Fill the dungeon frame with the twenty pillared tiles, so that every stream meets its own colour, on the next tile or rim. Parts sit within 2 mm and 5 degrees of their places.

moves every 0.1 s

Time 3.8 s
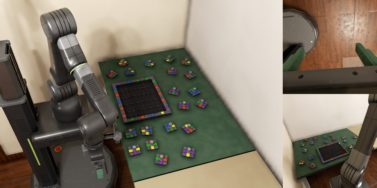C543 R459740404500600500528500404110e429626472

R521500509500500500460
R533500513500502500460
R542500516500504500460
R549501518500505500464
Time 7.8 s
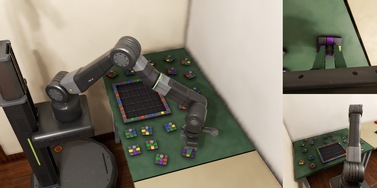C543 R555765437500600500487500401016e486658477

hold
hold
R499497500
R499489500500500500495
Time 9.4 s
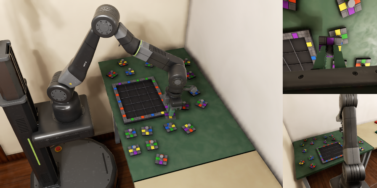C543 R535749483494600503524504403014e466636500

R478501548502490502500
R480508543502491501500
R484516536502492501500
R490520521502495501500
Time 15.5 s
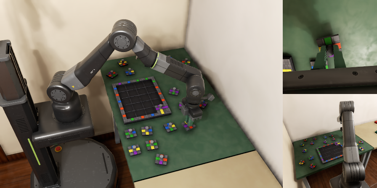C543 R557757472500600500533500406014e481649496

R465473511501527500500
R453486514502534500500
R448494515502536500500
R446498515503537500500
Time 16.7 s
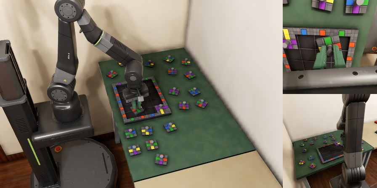C543 R494751491505600508406507468014e433622503

R478520507502519501500
R491519502501511501500
R498512500
hold
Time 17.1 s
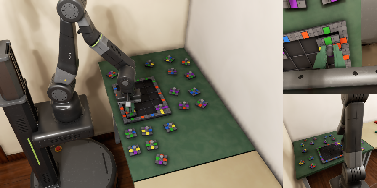C543 R488758493505600509401506487014e436623503

R500500500500500500500
R500499500
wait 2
R500500500
hold
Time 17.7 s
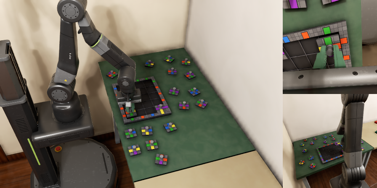C543 R488758493505600509401506487014e436623503

hold
hold
R499505500
R499511500500500499500
R500509500
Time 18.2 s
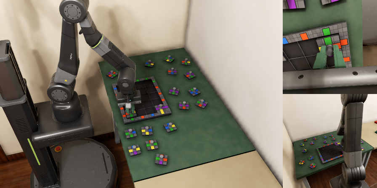C543 R488761492505599509401506487014e439624503

R500504500
R499501499
R498500497499500501500
R498502498495500503500
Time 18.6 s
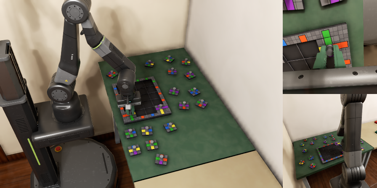C543 R488762492505600508401506487014e440624503

R499504500492500504500
R499504500494500503500
hold
hold
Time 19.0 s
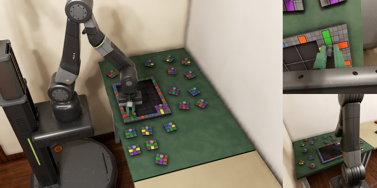C543 R488763492501600501401501487014e442625505

R499502500499500500520
hold
hold
hold
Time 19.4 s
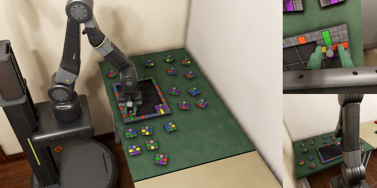C543 R488763492501600500401501487034e442625505

R499498500
R499490500
R500482498500501500500
R500478487500506500500
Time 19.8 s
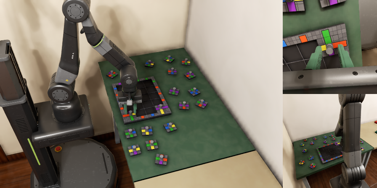C543 R488759492501600500401501488034e438624505

R500479474500513500500
R501486463500520501500
R502495457500525501500
R501502457500524500500
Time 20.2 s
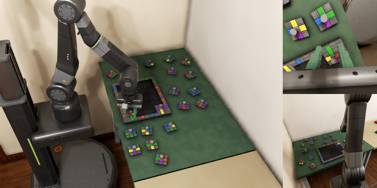C543 R488753477500600500401500516034e435623499

R501505462500521500500
R501509474499514500500
R500511485499508500500
R499508494
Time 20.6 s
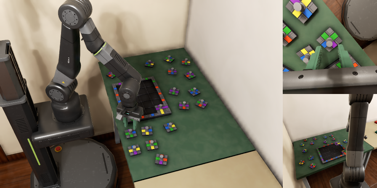C543 R489757464500600500407500537034e441625494

hold
hold
hold
hold
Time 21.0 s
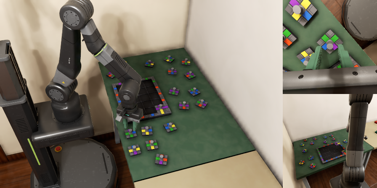C543 R489758464500600500407500538034e441625493

R499509500500500500494
R499518500
R500518500
R500512500
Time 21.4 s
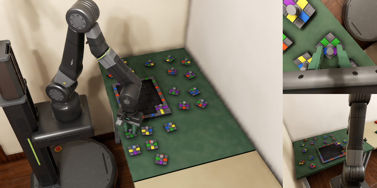C543 R489764464500600500407500538028e447627492

R499505501500500500494
R499501501
R499500500500500500494
hold
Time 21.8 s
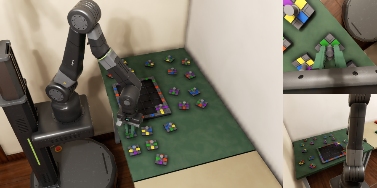C543 R488765464500600500407499538016e448628491

R500499501500500500494
R500499501
hold
R499498500
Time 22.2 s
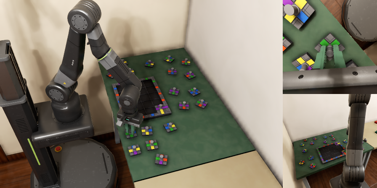C543 R489765464499600500407499538014e448628491

R499491500499500499495
R500482501499499499500
R500473506500491500500
R502468512500481501500
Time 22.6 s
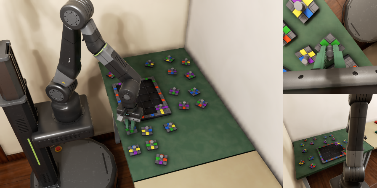C543 R489756465500600500404500529014e442625494

R505473523499472501500
R508481533499465501500
R509490539499461501500
R509497542500461501500
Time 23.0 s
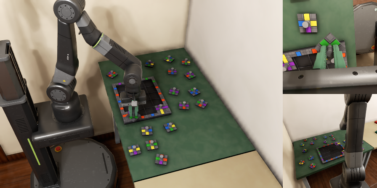C543 R493749480499600497403498475014e434622501

R510500542500461502500
R511500542500461502500
R510500542500461502500
R509500542501461502500
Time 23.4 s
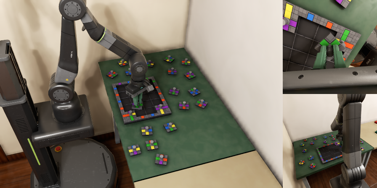C543 R497749499498600496434495425014e436623507

R510500542501461502500
R510500542500462502500
R510500541500462502500
R510499541501461502500
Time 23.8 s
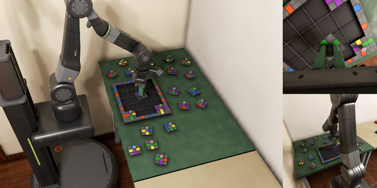C543 R502749517497600494487494401014e439624514

R510499542501461503500
R509500542501461503500
R510500541501461503500
R510500541501461503500
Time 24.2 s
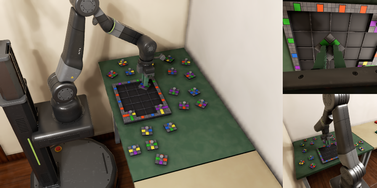C543 R507749535496600493546496411014e443627522

R510500541501461503500
R509503540501462503500
R508511534501467503500
R506517526501472503500
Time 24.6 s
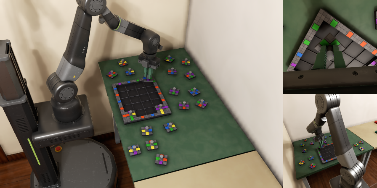C543 R511753552495600492585500447014e449632531

R503519515501481502500
R500516505500489501500
R499509499500495500500
hold
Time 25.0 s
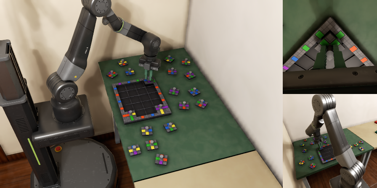C543 R512759554495599491592501461014e453635536

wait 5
R499499499
hold
hold
R499505500500500499500
R499511500
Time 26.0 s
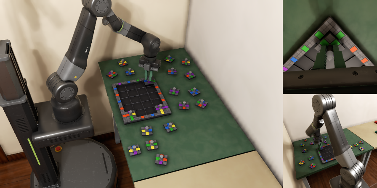C543 R512760554496599491592500461014e453635536

R499509500
R499504500
R500500501
R501500502501500499500
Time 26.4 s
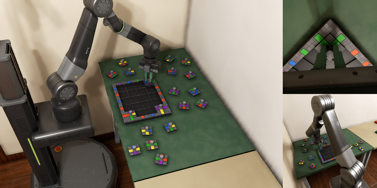C543 R512762555496600491592500461014e455637538

R500502501505500497500
R500504500509500495500
R500503499
R500501499502500499500
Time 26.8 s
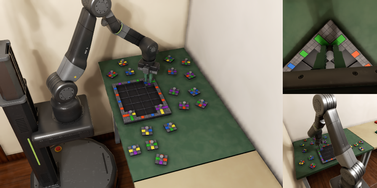C543 R512763555501600499592499461014e454635535

hold
hold
R500500500500500500520
hold
hold
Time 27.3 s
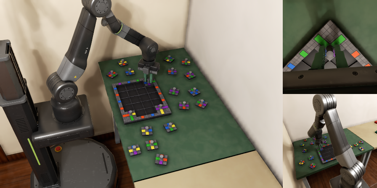C543 R512764555501600500592499461031e454635535

hold
hold
hold
R499495499
R499487499
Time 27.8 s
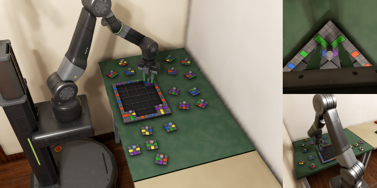C543 R512762555501600500592499461034e453635535

R504480503500505500500
R513476510500513500500
R522481516500523500500
R529490522500532500500
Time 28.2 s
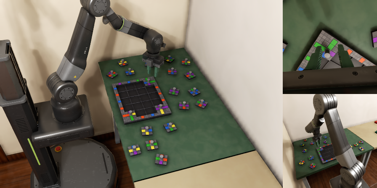C543 R519754560501600499579499438034e452634535

R534496525501537500500
R535499526501538500500
R534499525500538500500
R534499526500538500500
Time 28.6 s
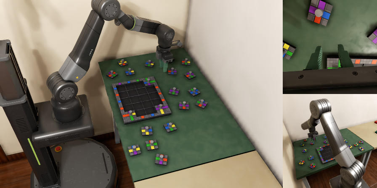C543 R535753572500600499532499405034e462643541

R533501525501535500500
R531504522501531499500
R524507517500524499500
R514510511500514500500
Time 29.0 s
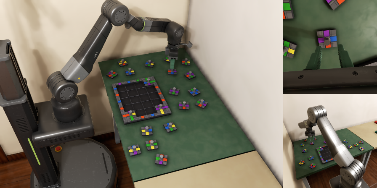C543 R547756581500600499491499400034e471653548

R506509505501507500500
hold
hold
hold
